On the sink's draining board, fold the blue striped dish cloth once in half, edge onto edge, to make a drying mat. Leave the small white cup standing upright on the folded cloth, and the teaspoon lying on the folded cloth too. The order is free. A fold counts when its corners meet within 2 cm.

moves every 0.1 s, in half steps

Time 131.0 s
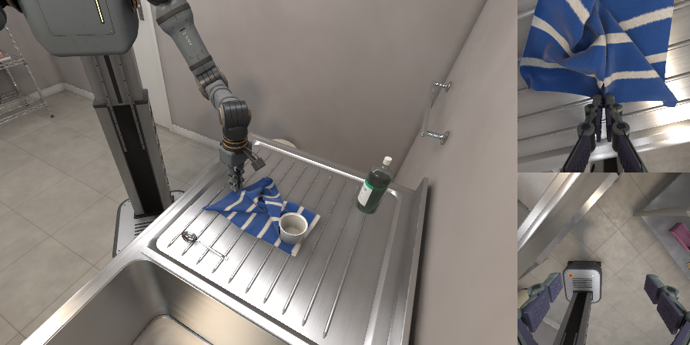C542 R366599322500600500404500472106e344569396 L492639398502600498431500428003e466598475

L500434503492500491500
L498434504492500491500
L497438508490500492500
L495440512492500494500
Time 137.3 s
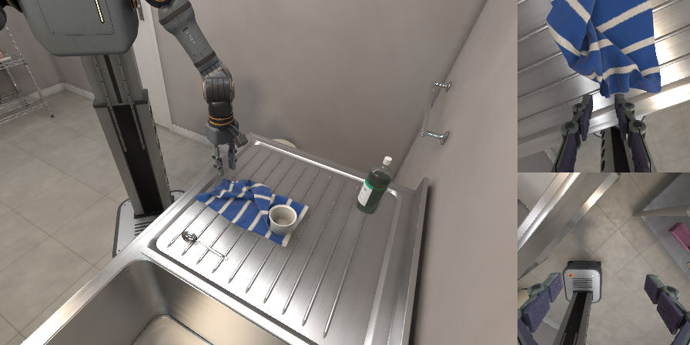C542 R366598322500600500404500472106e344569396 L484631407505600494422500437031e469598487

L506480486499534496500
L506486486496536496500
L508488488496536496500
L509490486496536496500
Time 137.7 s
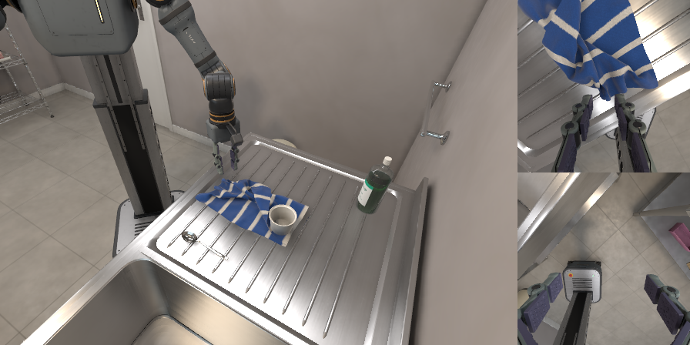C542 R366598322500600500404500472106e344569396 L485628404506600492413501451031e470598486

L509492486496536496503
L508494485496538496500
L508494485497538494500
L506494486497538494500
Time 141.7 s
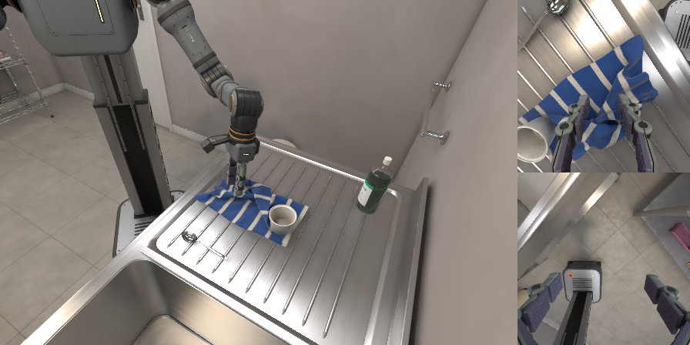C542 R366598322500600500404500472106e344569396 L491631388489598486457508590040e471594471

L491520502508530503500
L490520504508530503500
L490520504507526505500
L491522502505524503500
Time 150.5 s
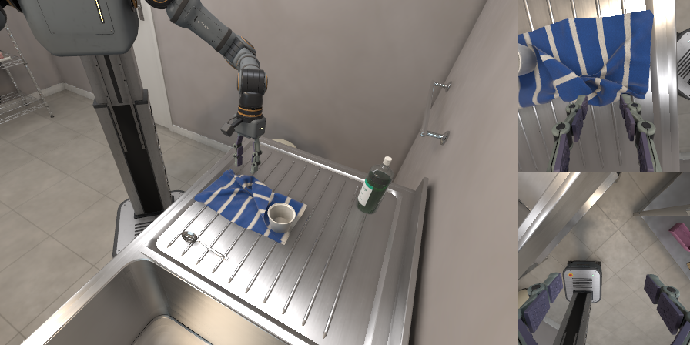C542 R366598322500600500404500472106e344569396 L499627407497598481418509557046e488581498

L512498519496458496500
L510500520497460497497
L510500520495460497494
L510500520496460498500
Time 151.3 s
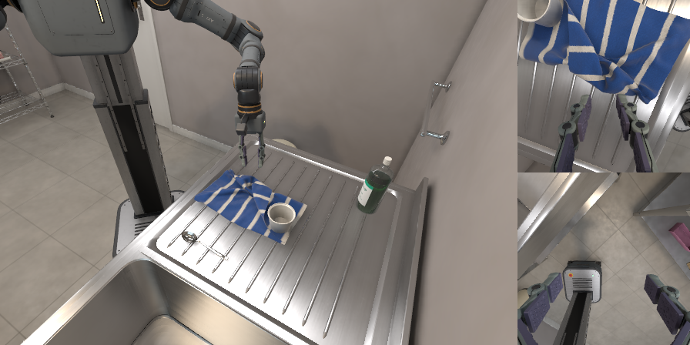C542 R366598322500600500404500472106e344569396 L503628412509597478402513516036e494570506

L505500514497474497500
hold
hold
hold
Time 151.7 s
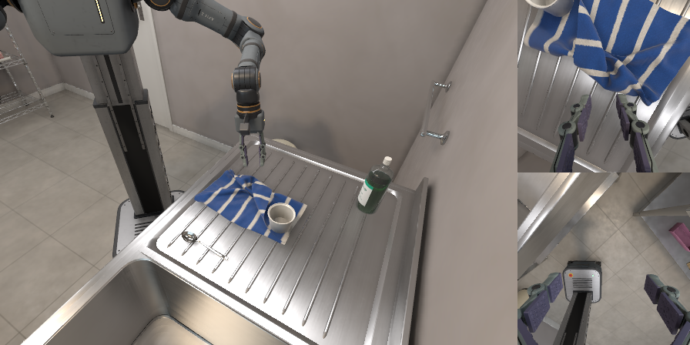C542 R366598322500600500404500472106e344569396 L504629413512597478401514508036e495568507

L498496504500498500500
hold
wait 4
L498496504
hold
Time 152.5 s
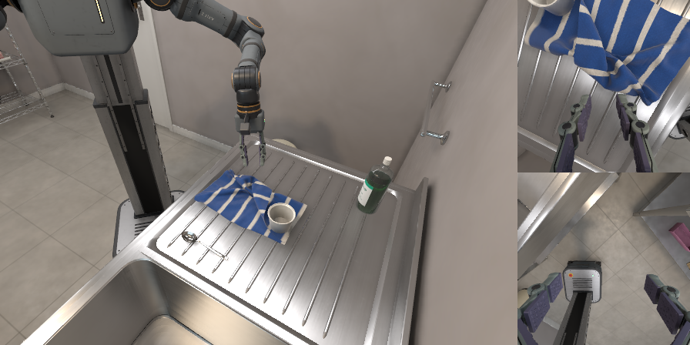C542 R366598322500600500404500472106e344569396 L504629413512597479401514507036e495568507

hold
hold
L500498503500494503500
L503498500503486506500
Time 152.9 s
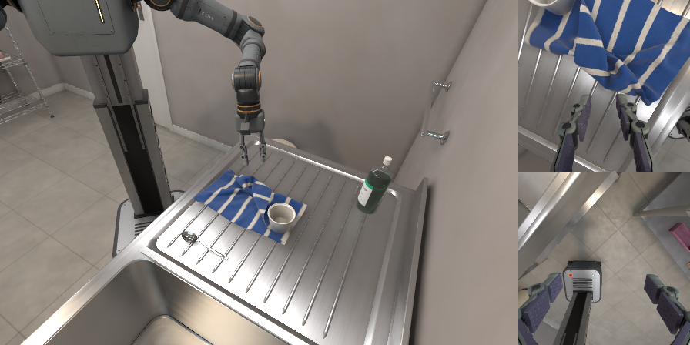C542 R366598322500600500404500472106e344569396 L504629413512597479401514506036e495567507

L506500497505476509500
L509500495507470510500
L507500493507468510500
L507500493505468512500
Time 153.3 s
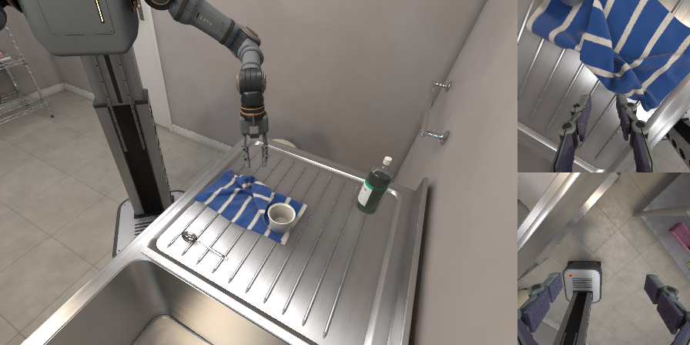C542 R366598322500600500404500472106e344569396 L506629412509598484401508491036e492574503

L507500493505468512500
L507500493505466512500
L507500493507466510500
L507500493507466510500
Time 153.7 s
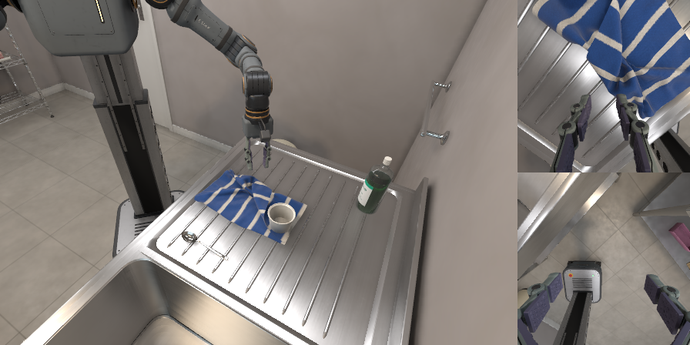C542 R366598322500600500404500472106e344569396 L507629411505599488404502473036e489579498

L507500493507468510500
L507500493506468513500
L507502493505468512500
L507502493505468512500
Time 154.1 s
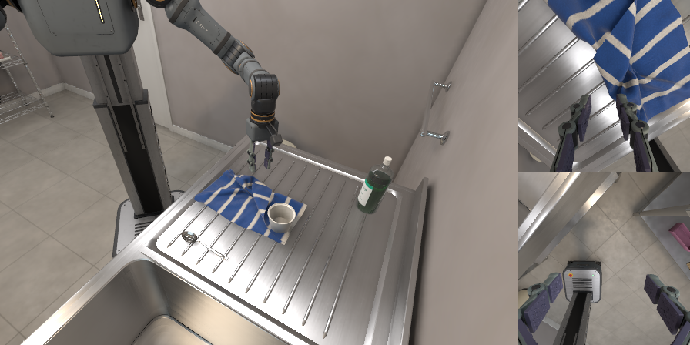C542 R366598322500600500404500472106e344569396 L509630409500600492410497456036e487583493

L506502492507470510500
L506502492507470510500
L505502493507470510500
L503504495505472509500
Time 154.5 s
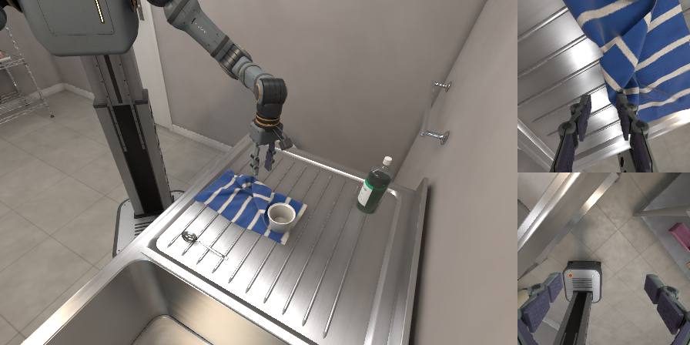C542 R366598322500600500404500472106e344569396 L510631408495600495419493442036e486584488

L502504493505472509500
L500506494505474509500
L500508494505474509500
L497510494504476507500
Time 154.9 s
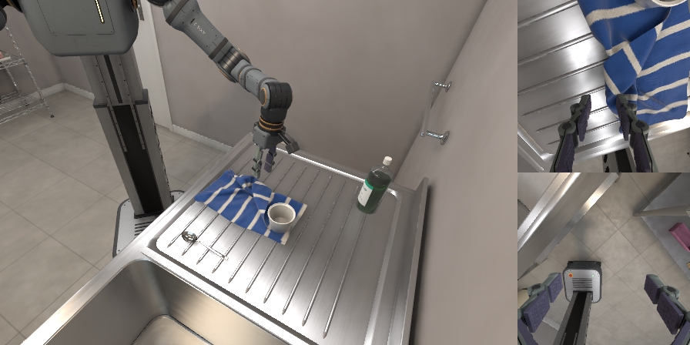C542 R366598322500600500404500472106e344569396 L511632407491600497428491431036e485585484

L496512493504476507500
L495514494504478507500
L493516495504480507500
L493514495503482506500
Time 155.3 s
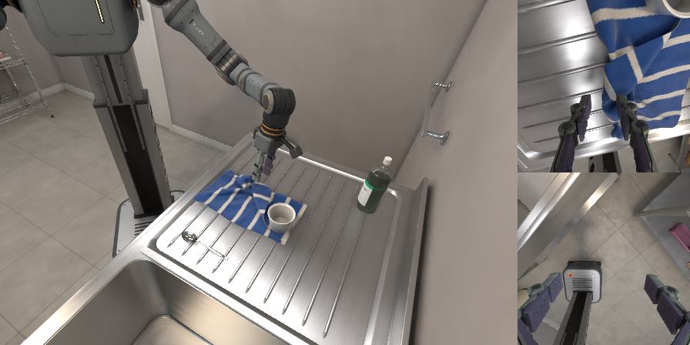C542 R366598322500600500404500472106e344569396 L510635405487599498438490422036e483586481

L495508497501488504500
hold
hold
L497498503500498500500
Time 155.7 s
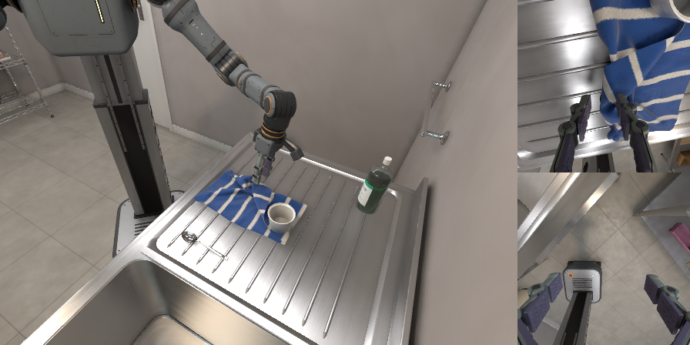C542 R366598322500600500404500472106e344569396 L510636405485599498441489420036e483587479

hold
hold
L497506503
L496516504
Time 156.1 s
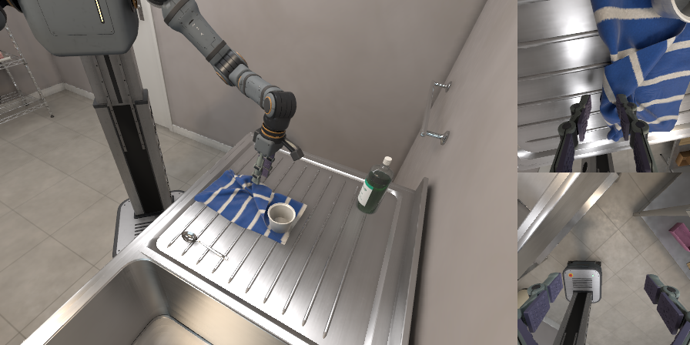C542 R366598322500600500404500472106e344569396 L510636405485599498441490420036e483587480

L494526505
L493528504
L494528505
L494524505
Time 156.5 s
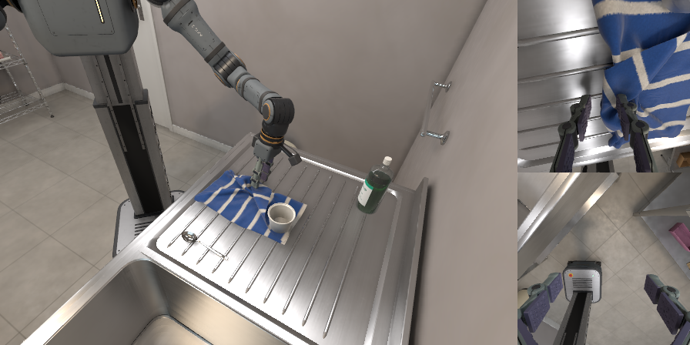C542 R366598322500600500404500472106e344569396 L509641405485599498441490420036e481588480

L496516504
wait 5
L496498501
L496500501
hold
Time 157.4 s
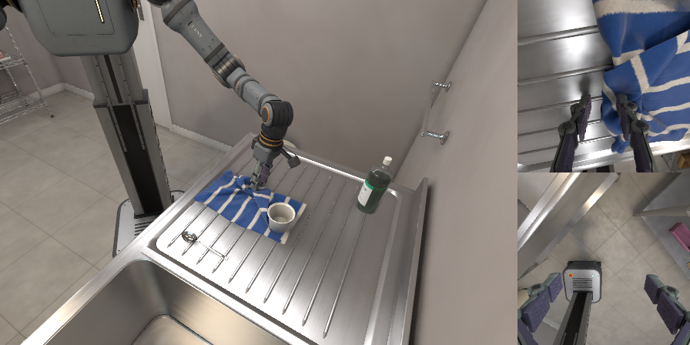C542 R366598322500600500404500472106e344569396 L509643405486599498441490420036e480589480

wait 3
L497502500
hold
hold
L496502498500500500492
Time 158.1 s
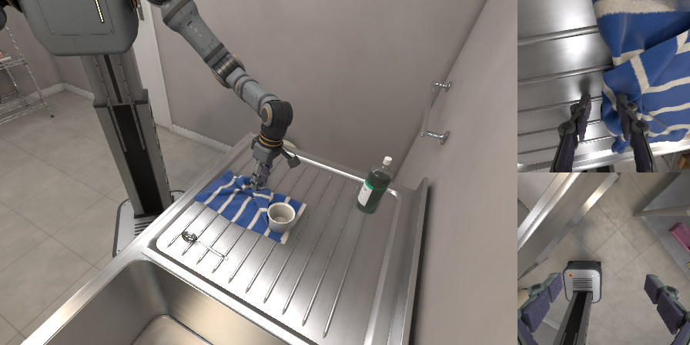C542 R366598322500600500404500472106e344569396 L509643405486599498441490420036e480589479

L495504497
L492504494499500501485
L490504492499500501500
L489502491499500501490
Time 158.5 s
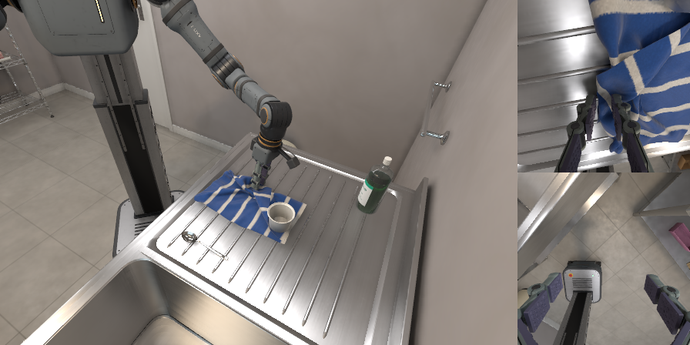C542 R366598322500600500404500472106e344569396 L508643405486599498441490420020e480589479

L489502491
L489502491499500501492
L489504491
L490502492
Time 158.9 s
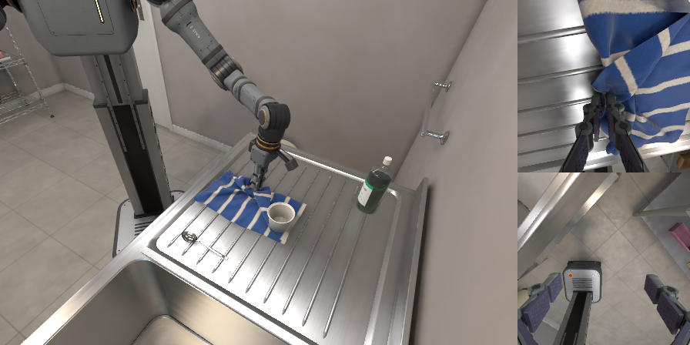C542 R366598322500600500404500472106e344569396 L507643403485599498441489420007e479590478

L492502494500500500495
L493504495
hold
hold
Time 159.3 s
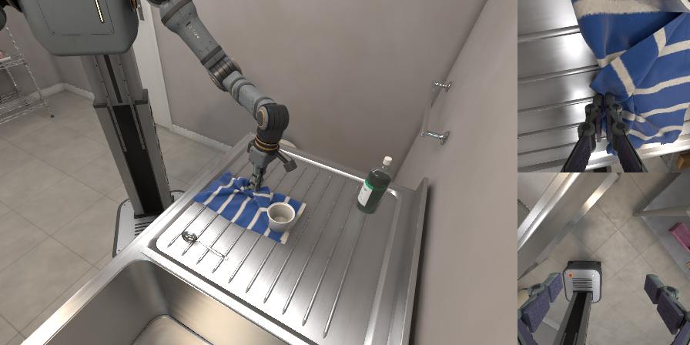C542 R366598322500600500404500472106e344569396 L506644402486599498441489420002e478590476

hold
hold
L503484503499502496500
L504470504497504494500
L508456506495508491500
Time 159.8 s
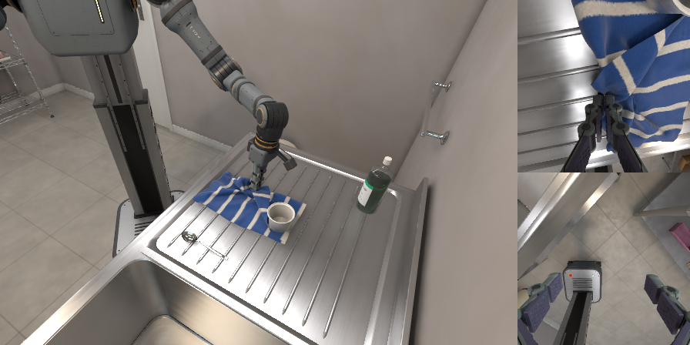C542 R366598322500600500404500472106e344569396 L507642402487599497441490420002e478590477

L510448508493508490500
L511446509493510490500
L512446508494510487500
L511448506494510487500
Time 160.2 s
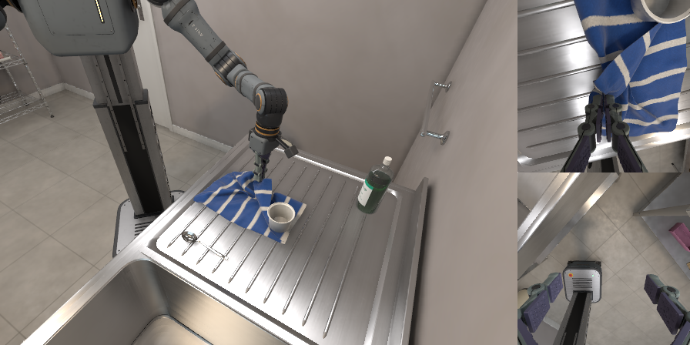C542 R366598322500600500404500472106e344569396 L509633403493600494436491424002e482588481

L512452505494510487500
L512456505493508490500
L511460503495508491500
L507472505496506493500
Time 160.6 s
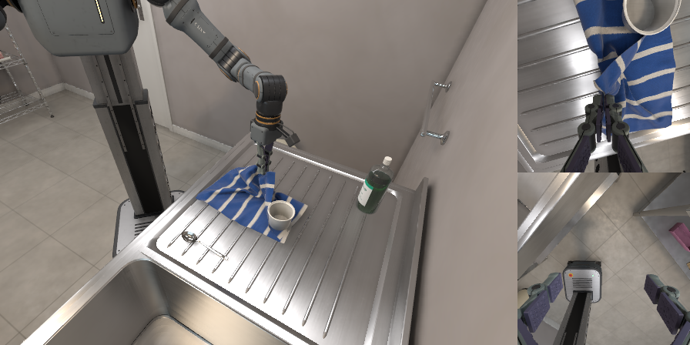C542 R366598322500600500404500472106e344569396 L511628403498600491432492427002e485585484

hold
L500492503
hold
hold
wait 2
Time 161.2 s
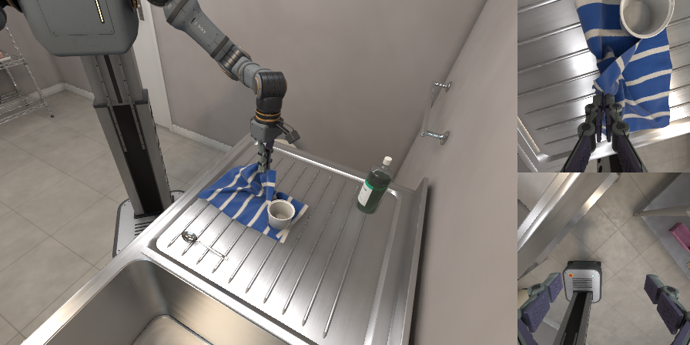C542 R366598322500600500404500472106e344569396 L511626403500600490431493428002e486584485

L488506505503498495500
L481516506506498492500
L473522506511496488500
L470526505512496486500
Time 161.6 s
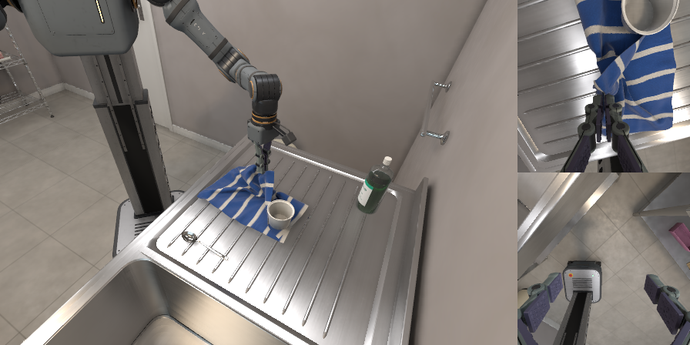C542 R366598322500600500404500472106e344569396 L510628404504600493431497427002e483587484

L469526501511496485500
L468526497511496485500
L466526493509496486500
L467526490509496489500
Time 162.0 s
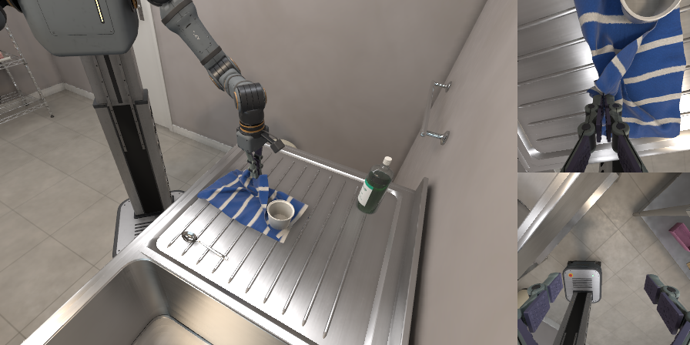C542 R366598322500600500404500472106e344569396 L506632403510599498433506426002e476593480

L468524488508498490500
L471522489508498490500
L479514492
hold
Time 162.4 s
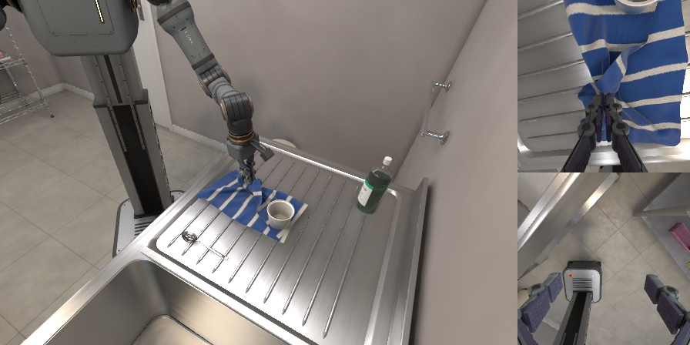C542 R366598322500600500404500472106e344569396 L501636401516599503435513425002e468597476

hold
hold
hold
hold
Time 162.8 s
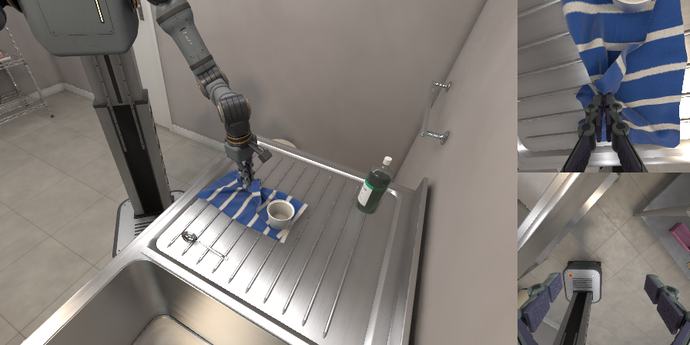C542 R366598322500600500404500472106e344569396 L500637401517599504435514425002e467598475

hold
L492506497
L486512491499500499510
L486512491499500499508
L490506495499500499517
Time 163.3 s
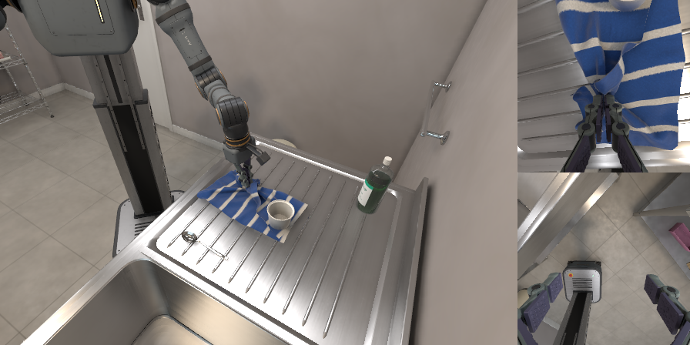C542 R366598322500600500404500472106e344569396 L499638400517599503435514425002e465599474

hold
L497496503500500500516
hold
L499494501
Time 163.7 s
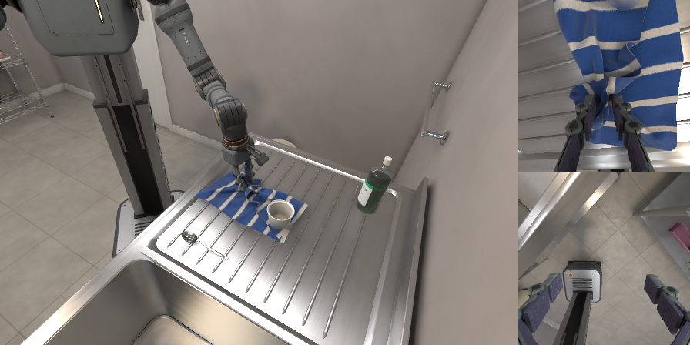C542 R366598322500600500404500472106e344569396 L498639400517598503435514425024e465599474

L499494501
L499490501
L499476501
L500456503
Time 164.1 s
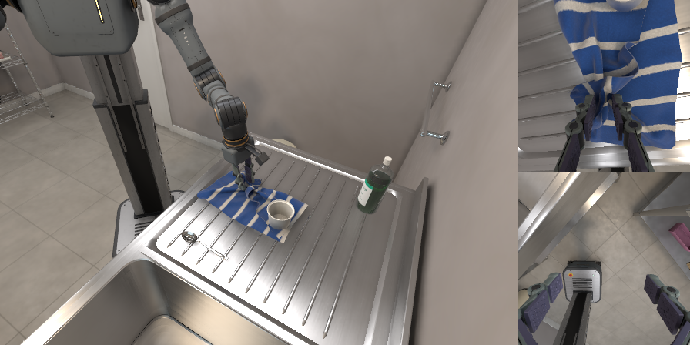C542 R366598322500600500404500472106e344569396 L498637399517598503435514425024e465599474

L501444504499506501500
L505442509500514503503
L509454510500522506500
L514470512500528506500
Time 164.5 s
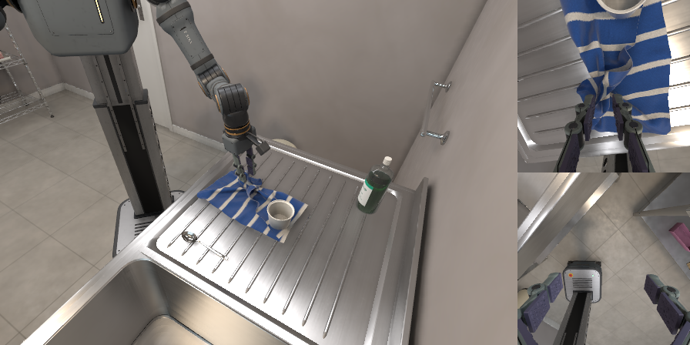C542 R366598322500600500404500472106e344569396 L499629400516599502431513429027e469596474

L516484512500532506500
L518492514500534506500
L518496514500534508500
L516498515500534508500
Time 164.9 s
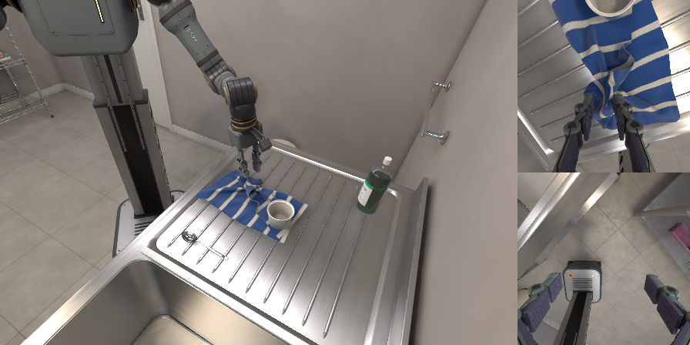C542 R366598322500600500404500472106e344569396 L502628401513599500420510440027e474594478

L516500515500536508503
L516502515498536507500
L516502515498536507500
L518502517498536507500
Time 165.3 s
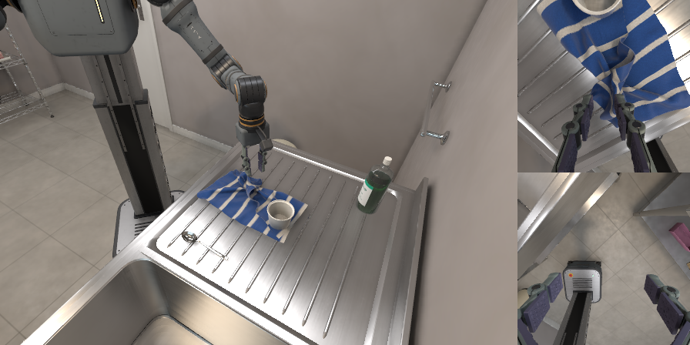C542 R366598322500600500404500472106e344569396 L505628403509600497410507457030e479590482

L518500517500536506500
L518500514498536507500
L515500514498536507500
L515502514498534507503
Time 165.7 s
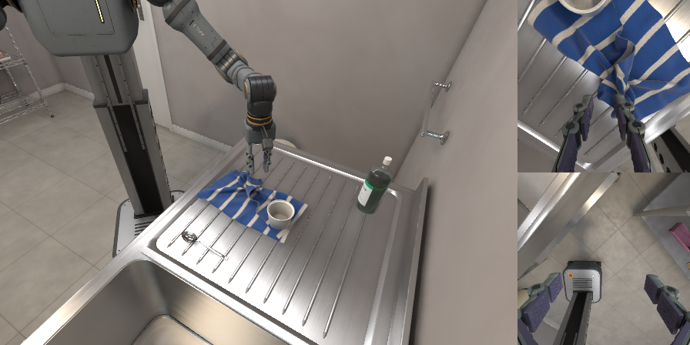C542 R366598322500600500404500472106e344569396 L508629406503600495403502478030e483587485

L512504513501534507503
L511506512500532506503
L507510507500530506500
L503514506500526506500
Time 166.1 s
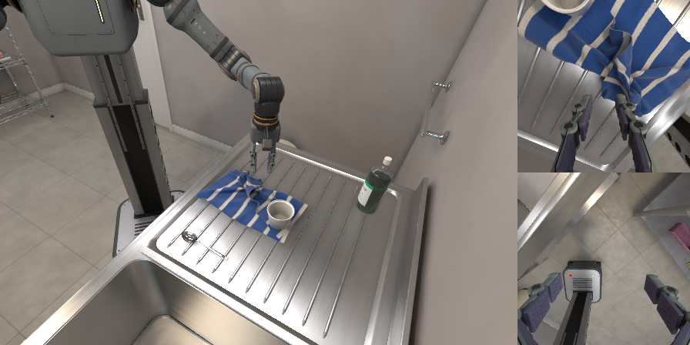C542 R366598322500600500404500472106e344569396 L510630407499600495400498496033e485585487

L501516504498524504500
L498514504498520504500
L497508503
hold
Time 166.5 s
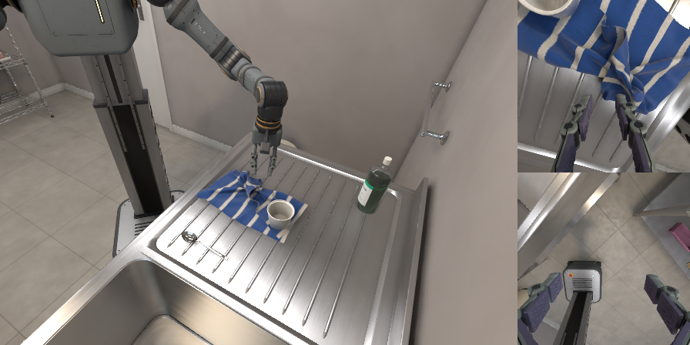C542 R366598322500600500404500472106e344569396 L510633407495600495400496507033e485585487

L497500503500502500500
hold
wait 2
L497506503500508500500
L497514503500514500500
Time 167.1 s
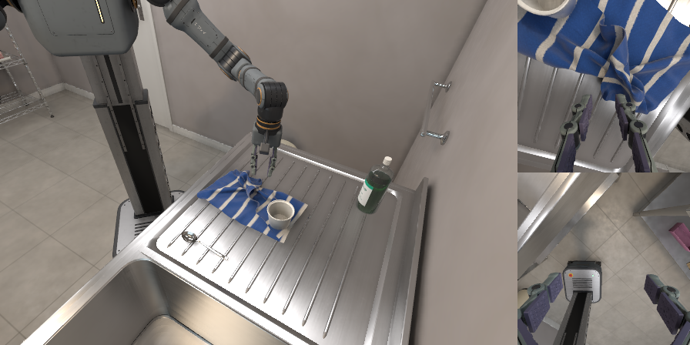C542 R366598322500600500404500472106e344569396 L510633408495600495400496509033e485585487

L496524504501520499500
L496528504501522499500
L496532504501522499500
L497534503500520500500
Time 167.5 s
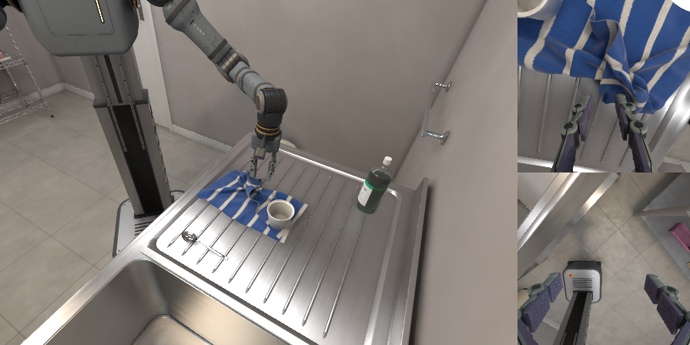C542 R366598322500600500404500472106e344569396 L510638408495600496402496520033e483587486

L497534503500514500500
L497530503
L497520503
L497510503
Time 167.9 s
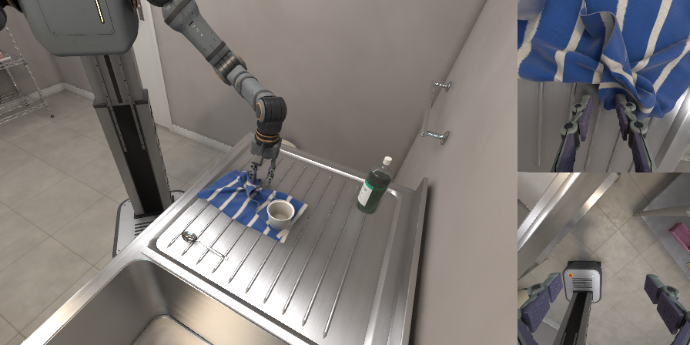C542 R366598322500600500404500472106e344569396 L510643408494600497404495526033e481589485

hold
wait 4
L499500501
L499502501
L497504503
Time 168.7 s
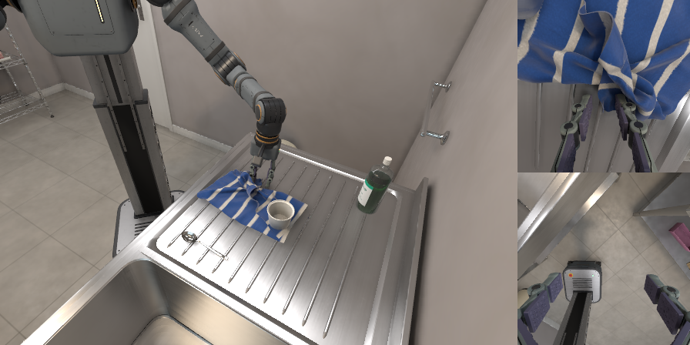C542 R366598322500600500404500472106e344569396 L510643408495600497404496526033e481589485

L496504501500500500492
L494504503
L490504504500500500486
L488502505
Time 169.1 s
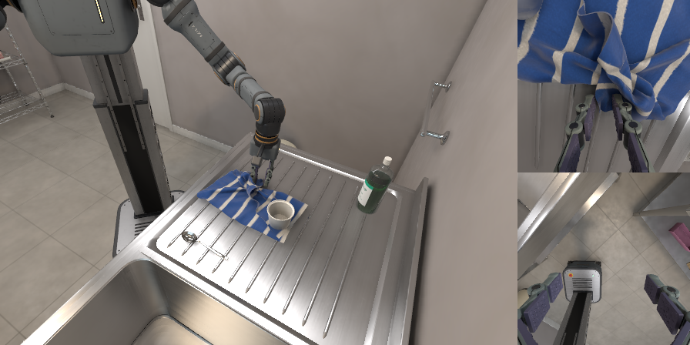C542 R366598322500600500404500472106e344569396 L510644408496600497403497526019e480589485

L486502505500500503489
L488502505
L488502505499500501493
L488502505
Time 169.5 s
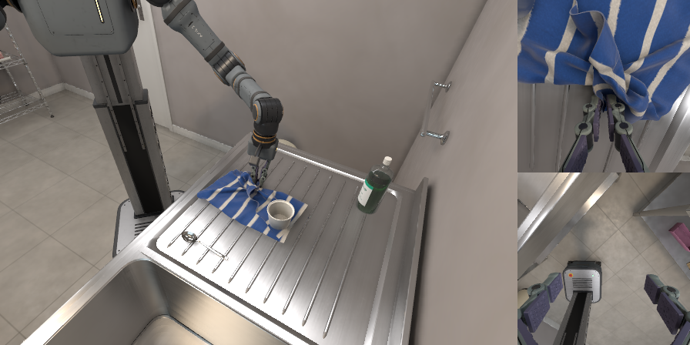C542 R366598322500600500404500472106e344569396 L508644408494600496404496526005e480590486

L488504505
L488504505500500500495
L488504505
hold
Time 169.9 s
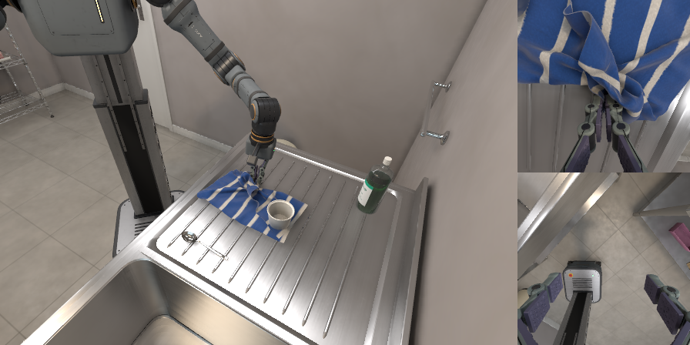C542 R366598322500600500404500472106e344569396 L507644409495600496404496526003e480590487

hold
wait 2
L494488503499494499500
L490476504496486498500
L487462506495480497500
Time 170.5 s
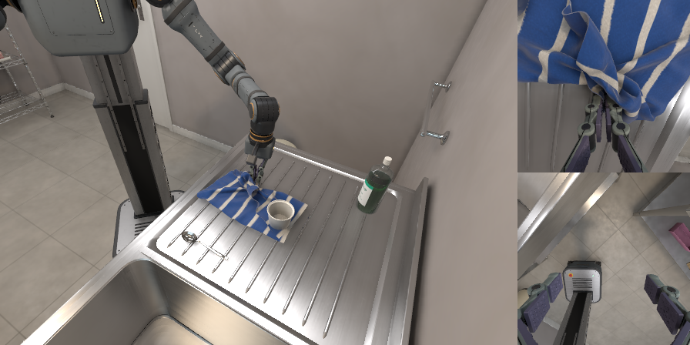C542 R366599322500600500404500472106e344569396 L506643409495600496403496524002e480590488

L485454508495478497500
L484452509495476497500
L483454508496476498500
L480458505494474500500
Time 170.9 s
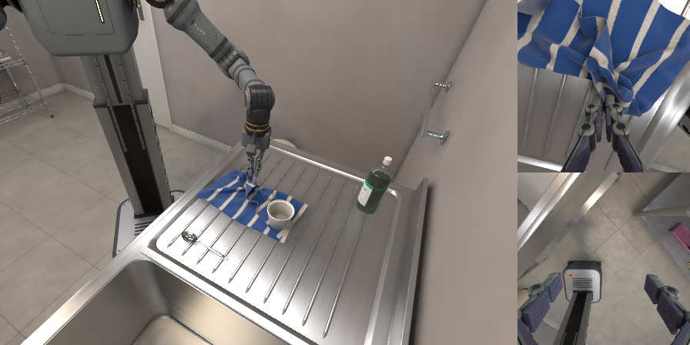C542 R366598322500600500404500472106e344569396 L504637410498600492401499513002e484586493

L480460502496474501500
L477464502496474501500
L476466500496472501500
L473470500497472500500
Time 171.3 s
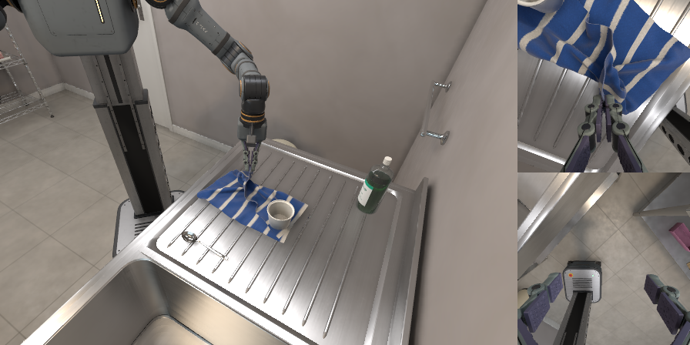C542 R366598322500600500404500472106e344569396 L501631410499599489400499497002e486584496

L473472500497472500500
L470476500497472503500
L469476498497472503500
L469478496497470503500
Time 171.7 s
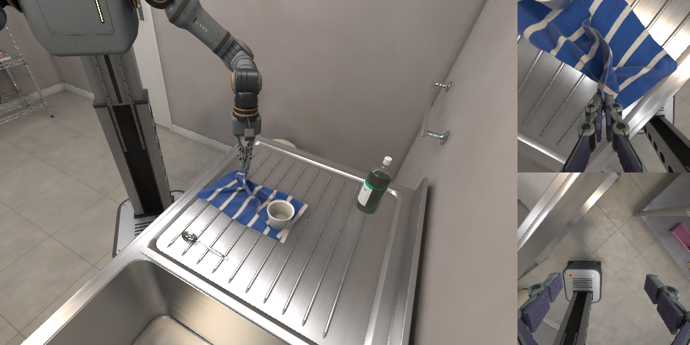C542 R366598322500600500404500472106e344569396 L497627409500599488402498482002e486583496

L469478496497470503500
L469480496497470503500
L469484496499472501500
L469486493499472501500
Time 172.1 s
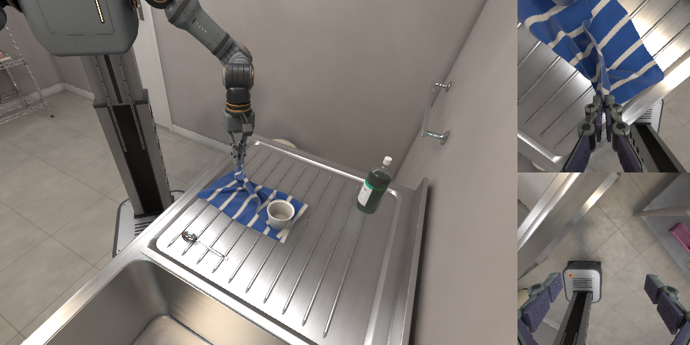C542 R366598322500600500404500472106e344569396 L493624408501599487405497468002e485585496

L469488493500472503500
L471490491500472503500
L468492491500472503500
L469496490499474501500
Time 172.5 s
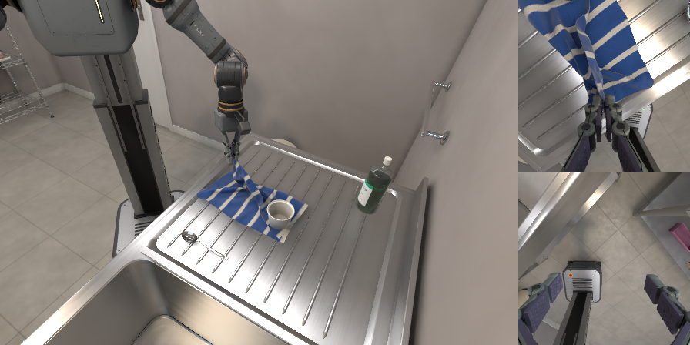C542 R366598322500600500404500472106e344569396 L488623407502599487412495453002e481589493

L468498488499474501500
L470502487500474500500
L468502486501474501500
L470506484501474501500
